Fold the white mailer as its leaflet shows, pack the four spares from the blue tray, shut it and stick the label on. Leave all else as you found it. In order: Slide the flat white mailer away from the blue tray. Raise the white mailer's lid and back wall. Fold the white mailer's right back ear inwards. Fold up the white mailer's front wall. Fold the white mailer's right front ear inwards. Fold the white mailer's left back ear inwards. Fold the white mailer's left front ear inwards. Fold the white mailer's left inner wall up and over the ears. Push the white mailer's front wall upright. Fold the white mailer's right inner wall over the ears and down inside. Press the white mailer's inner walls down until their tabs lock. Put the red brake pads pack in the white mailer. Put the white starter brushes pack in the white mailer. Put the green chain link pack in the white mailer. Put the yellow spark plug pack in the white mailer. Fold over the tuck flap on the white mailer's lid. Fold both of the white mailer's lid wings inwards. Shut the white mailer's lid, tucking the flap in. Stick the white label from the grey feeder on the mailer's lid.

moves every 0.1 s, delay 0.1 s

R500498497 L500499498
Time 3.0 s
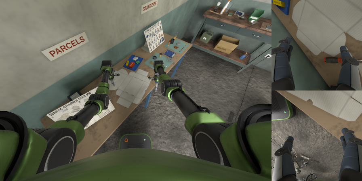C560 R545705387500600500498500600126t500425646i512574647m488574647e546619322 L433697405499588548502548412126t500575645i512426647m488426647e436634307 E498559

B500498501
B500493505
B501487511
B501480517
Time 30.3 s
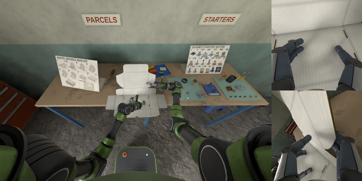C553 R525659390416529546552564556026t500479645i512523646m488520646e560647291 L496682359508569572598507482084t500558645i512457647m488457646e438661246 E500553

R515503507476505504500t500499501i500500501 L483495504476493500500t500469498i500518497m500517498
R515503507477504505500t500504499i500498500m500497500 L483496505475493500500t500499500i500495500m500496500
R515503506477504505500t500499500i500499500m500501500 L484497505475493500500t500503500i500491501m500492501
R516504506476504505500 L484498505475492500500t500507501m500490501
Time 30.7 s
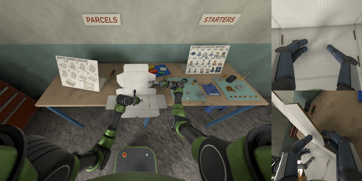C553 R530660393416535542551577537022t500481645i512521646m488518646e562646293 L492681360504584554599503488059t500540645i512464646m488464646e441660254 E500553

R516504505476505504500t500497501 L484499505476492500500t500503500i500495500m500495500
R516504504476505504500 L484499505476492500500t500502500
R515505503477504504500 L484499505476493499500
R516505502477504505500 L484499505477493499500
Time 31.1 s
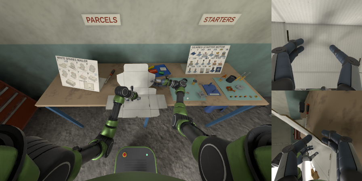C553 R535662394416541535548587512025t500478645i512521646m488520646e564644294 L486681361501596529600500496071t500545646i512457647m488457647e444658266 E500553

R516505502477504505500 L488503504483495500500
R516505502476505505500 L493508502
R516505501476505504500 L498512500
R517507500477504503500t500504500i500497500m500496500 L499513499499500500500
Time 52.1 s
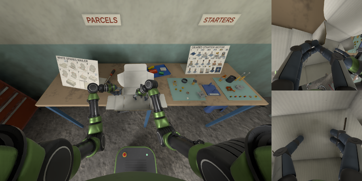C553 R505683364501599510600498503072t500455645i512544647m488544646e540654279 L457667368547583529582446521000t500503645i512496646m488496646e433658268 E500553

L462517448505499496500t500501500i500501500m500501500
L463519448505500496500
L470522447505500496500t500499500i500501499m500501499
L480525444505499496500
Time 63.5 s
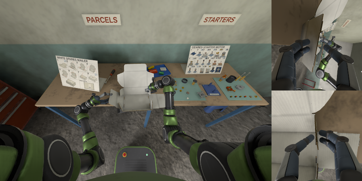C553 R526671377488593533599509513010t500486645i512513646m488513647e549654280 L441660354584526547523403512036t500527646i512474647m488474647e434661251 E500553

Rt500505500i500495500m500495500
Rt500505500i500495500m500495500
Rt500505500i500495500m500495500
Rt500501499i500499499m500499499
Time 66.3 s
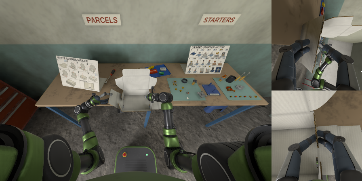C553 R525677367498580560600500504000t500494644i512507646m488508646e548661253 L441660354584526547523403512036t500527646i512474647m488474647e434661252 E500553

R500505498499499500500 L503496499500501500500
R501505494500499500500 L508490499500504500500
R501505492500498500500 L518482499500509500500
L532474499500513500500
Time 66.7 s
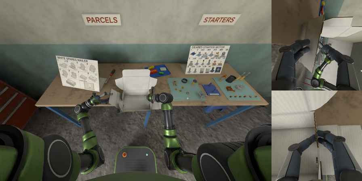C553 R525677366498579561600499504000t500494644i512507646m488508647e548661252 L442658354585526545523403512037t500527646i512474647m488474647e434661252 E500553

Rt500518491m500481490 L543471500500515500500
L551474500500515500500
L549487502500513501500t500498499i500503499m500502499
L541505506501509504500t500493498i500506498m500505499
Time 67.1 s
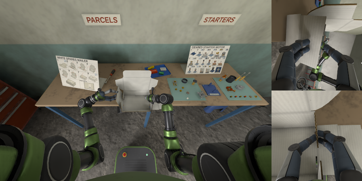C553 R525677365497579561600499505000t500493644i512507646m488507647e548661250 L456650354591526531525404508037t500527646i512474647m488473647e433660255 E500553

R500502498 L531518508500505509500t500492498i500506498m500506499
L523523506499502514500t500493499i500505499m500506499
L518521503498500518500t500494499i500505499m500505499
L515518501498499521500t500504502i500497501m500496502
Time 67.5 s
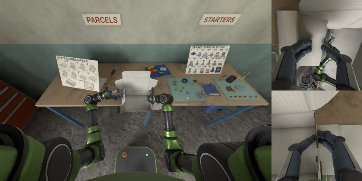C553 R525677364497579561600499505000t500493644i512507646m488507647e548661250 L466655356590536525535407507021t500519644i512480645m488482644e434660258 E500553

L512515500497499521500t500506502m500491504
L509513500497499520500m500487505
R500503498 L506512500496499517500m500486505
R500504497 L503511500497499513500i500496502m500485505
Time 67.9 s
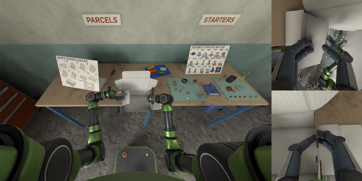C553 R525678365497579561600499505000t500493644i512507646m488507647e548661250 L469660356579556524555417510023t500523645i512480645m488486644e434660258 E500553

R500505496 L503510500498499509500i500494502m500482505
R500505497m500481489 L504509500m500479505
L505508500i500491503m500477506
L506507500i500489504m500475506
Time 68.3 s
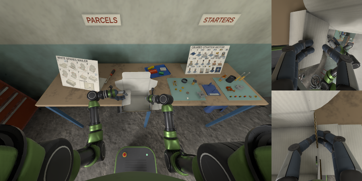C553 R525678364497579561600499505000t500493644i512507646m488507647e548661250 L470662357573564524563423512022t500524646i512483645m488487644e435660260 E500553

Li500488504m500473506
L505507500i500488503m500472505
Li500488503m500471504
Li500488503m500469504
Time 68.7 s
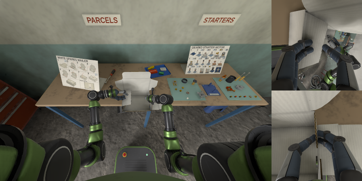C553 R525678365497579561600499505000t500493644i512507646m488507647e548661250 L471661357573564524564424512024t500524646i512480646m488484645e435660260 E500553

Li500488503m500469504
Li500488503m500468504
Li500488503m500468503
Rt500514493i500488495m500485492 Li500488503m500467503
Rt500505498i500496499m500495498 Li500488503m500467503
Rt500499500i500501500m500501500 Lm500466503
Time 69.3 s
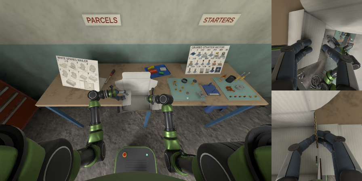C553 R525678365497579561600499505000t500493645i512507646m488507647e548661250 L471661357573564524564424512028t500524646i512478646m488481646e435660260 E500553

Rt500498500i500502500m500502500 Li500488503m500466503
Rt500497500i500503500m500503500 Lm500465503
Rt500496500i500504500m500504500 Lm500464503
Rt500493500i500506500m500506500 L502510499
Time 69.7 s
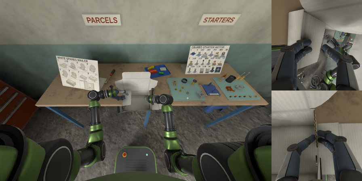C553 R525679364497580560600499506003t500490645i512510646m488510647e548661250 L471661357573564524564424512028t500524646i512477647m488480646e435660260 E500553

Lm500463502
hold
Lm500462502
Rt500499501 Li500489502
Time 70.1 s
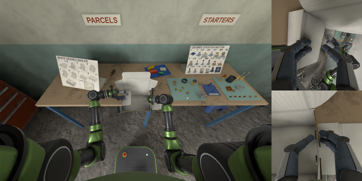C553 R525679364497580560600500506015t500484645i512515646m488515647e548661250 L471661357573564524564424512029t500524646i512476647m488480646e435660260 E500553

Lm500462502
R500498500 Lm500461502
R500489497 Li500490502
R500477492 Lm500460501
R498464484
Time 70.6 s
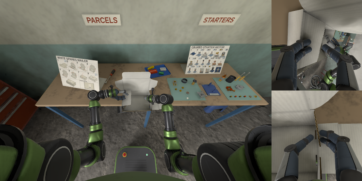C553 R525677364497580560600500506016t500483646i512516646m488516647e548661250 L471661357573564524564424512029t500524646i512476647m488479646e435660260 E500553

R494456475 Lm500459501
R487456465502499501500 Li500491502
R480461456505498503500t500498500i500502501m500502500 Lm500459501
R474471450507498504500 Lm500458501
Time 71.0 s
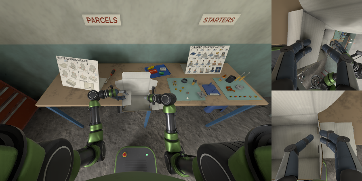C553 R523664355496579561600500506016t500483646i512516646m488516647e548661248 L471660357573564524564424512029t500524646i512476647m488479646e435660260 E500553

R470481447508497505500i500502500
R466491446508497505500 Li500492502
R464499446508496505500
R463503446508496505500 Lm500457500
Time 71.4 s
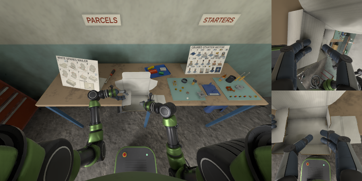C553 R512657338491573568600504509020t500481646i512518646m488518647e550660232 L471660357573564524564424512029t500524646i512476647m488479646e435660260 E500553

R463506447508496505500
R462512451508497505500 Li500493501
R461520457509497505500 Lm500457500
R462533469509496505500 Li500494501m500457500
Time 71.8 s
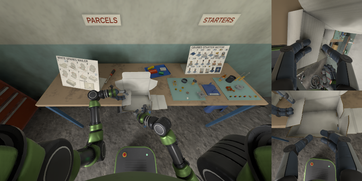C553 R500660322485566574599508513020t500481646i512518646m488518647e563655214 L471660357573564524563424512030t500524646i512475647m488479646e435660260 E500553

R464543484509496505500
R468546505506497504500 Li500495501m500457500
R472541522504498503500
R480524528
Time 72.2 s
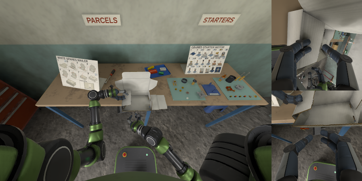C553 R488673318479558579598512517020t500481646i512518646m488518647e576651214 L471660357573564524564424512030t500524646i512475647m488478646e434660260 E500553

R488507525 Li500496501
R494496520 Lm500456500
R498493517
R499493515 Li500497501
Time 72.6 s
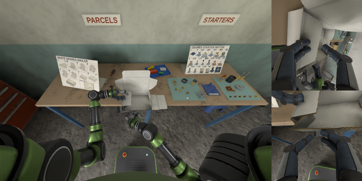C553 R484676325478557579598513518020t500481646i512518646m488518647e570655219 L471661357573564524564424512032t500524646i512474647m488476647e435660260 E500553

R499495514 Li500499501m500460499
R499496511 Li500503499m500462498
R499498508t500497500i500504501m500504500 Li500505499m500463498
R501498501497499502500t500492500i500510501m500508500 Lm500465498
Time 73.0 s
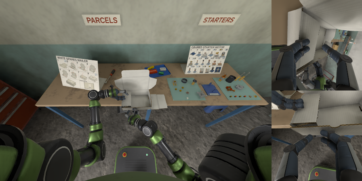C553 R484674329478557579598513518020t500481646i512518646m488518647e566656221 L471661357572565524564424512033t500524646i512474647m488473648e435660260 E500553

R504498493494498505500i500512501
R512497489490497509500i500511500 Lm500467499
R520497488486497512500 Lm500468499
R527495492485496514500 Lm500469499
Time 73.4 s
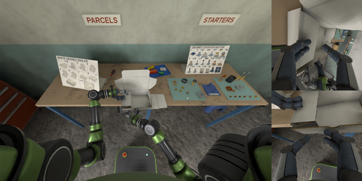C553 R486673327473561574596520519037t500473646i512528647m488525647e565656219 L471661357572565524565425512032t500524646i512477647m488472648e435660261 E500553

R530494496484496515500 Lm500471499
R532493500484496515500i500497500 Lm500472499
R533493502484496515500i500495500 Lm500473500
R533493502484496515500 Lm500473500
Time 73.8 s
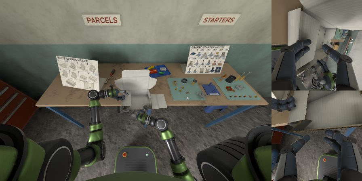C553 R496672325459568561590539518038t500473646i512530647m488526647e558655212 L471661357572566524565425512032t500524646i512477647m488473648e435660261 E500553

R534494503484496515500 Lm500474500
R534495503483496515500 Lm500475500
R535495504483496515500
R535495504483496515500 Lm500476501
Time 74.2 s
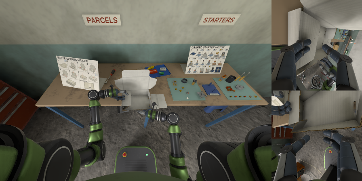C553 R507670325444569546581557513036t500473646i512526646m488526647e547657217 L471661357572566524565425512031t500524646i512477647m488474647e435660261 E500553

R537497504484496515500 Lm500476501
R545506503489501516500 Lm500477501
R553515502494507517500 Lm500478501
R559523501497512517500
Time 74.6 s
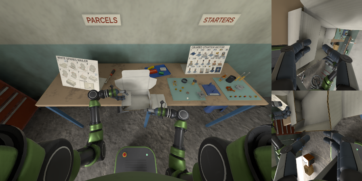C553 R522670326430562535567574503036t500473646i512526646m488526647e541660228 L471661357572566523565425512031t500524646i512477647m488475647e435660260 E500553

R562526501499514517500 Lm500478501
R563527501499514517500
R563528501499515517500 Lm500479502
R563528502499515517500
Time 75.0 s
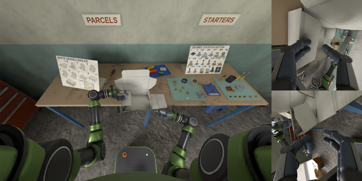C553 R539677326425550544553585494036t500473646i512526646m488526647e539660231 L471661357572566524565425512030t500524646i512477647m488476647e435660260 E500553

R561527506499515517500
R551521520499515517500 Lm500478502
R538515536499514517500
R522508541499512514500
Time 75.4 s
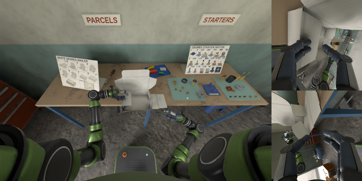C553 R558685330425535556533593486036t500473646i512526646m488526647e543661240 L471661357572565524565425512030t500524646i512477647m488477647e434660260 E500553

R510503537499510511500
R503501524
hold
hold
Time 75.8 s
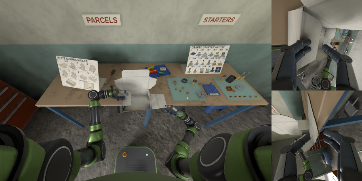C553 R562686341427526563520596483036t500473646i512526646m488526647e549661245 L471661357572565523565425512030t500524646i512477647m488478647e434660260 E500553

L501508499500500498500
hold
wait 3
R499500501 Lm500478501
hold
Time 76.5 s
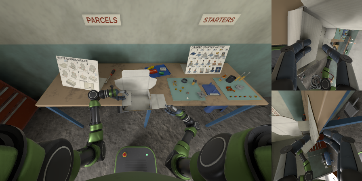C553 R562686342427526563520596483036t500473646i512526646m488526647e549661245 L471661357572565523564425512030t500524646i512477647m488477647e435660260 E500553

hold
hold
hold
R499499488
R498498475
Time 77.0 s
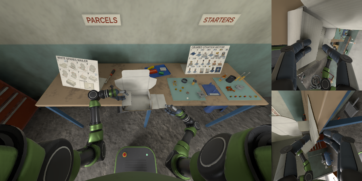C553 R562686342427526563520596483036t500473646i512526646m488526647e548661245 L471661357572565523564425512029t500524646i512477647m488478647e435660260 E500553

R491497459502496495500 Lm500477502
R482495450504491489500
R466491453506487485500
R452487462507485483500
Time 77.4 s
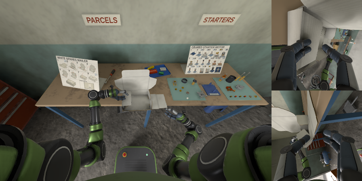C553 R560685331426529561525596485036t500473646i512526646m488526647e543661240 L471661357572565523564425512029t500524646i512477647m488478647e434660260 E500553

R441485473507484482500
R436484481507484481500
R434484486507484481500
R435485489507484482500
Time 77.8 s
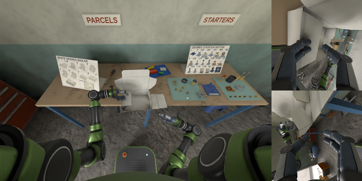C553 R543681321424540551545589498036t500473646i512526646m488526647e535659230 L471661357572565523564424512029t500524646i512477647m488478647e435660260 E500553

R444487492506485486500
R454490495505486489500
R462493497503487491500
R464494498503488492500
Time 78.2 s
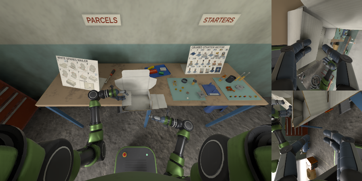C553 R524677318424551542560579513036t500473646i512526646m488526647e535657221 L471661357572565523564424512029t500524646i512477647m488478647e435660260 E500553

R455494500504492492500
R445493502505496491500
R439493509504499493500
R441493516 Lm500476503
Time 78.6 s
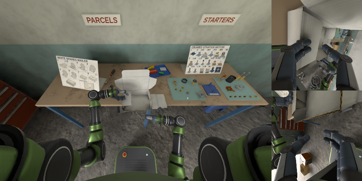C553 R510675317426557536566572522036t500473646i512526646m488526647e541657218 L471661357572565523564424512029t500524646i512477647m488478647e435660260 E500553

R457492519
R476490519
R490489518
R497489518 Lm500476502
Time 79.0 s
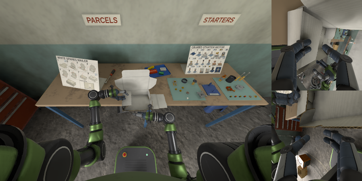C553 R494673322428559537568569523036t500473646i512526646m488526647e548658220 L471661357572565523564424512029t500524646i512477647m488478647e435660260 E500553

R499491517
R499493516
R499495513
R499497510
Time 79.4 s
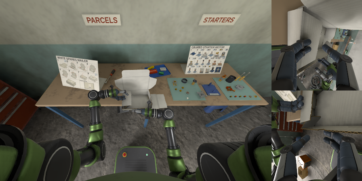C553 R494669328428559537568569523036t500473646i512527647m488526647e548659226 L471661357572565523564424512030t500524646i512477647m488478647e435660260 E500553

R500499506i500499500
R500500504
hold
Ri500499500 Lm500476501
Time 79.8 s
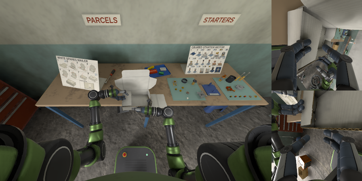C553 R493669330428559537568569523036t500473646i512527647m488526647e548660229 L471661357572565523564424512030t500524646i512477647m488478647e435660260 E500553

hold
hold
hold
Ri500498500
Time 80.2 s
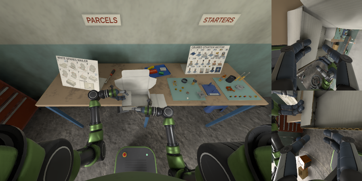C553 R494669330428559537568569523036t500473646i512526647m488526647e548660229 L471661357572565523564424512030t500524646i512477647m488477647e435660260 E500553

hold
R500500499
R501501496
R501501494500499500500
R502502492
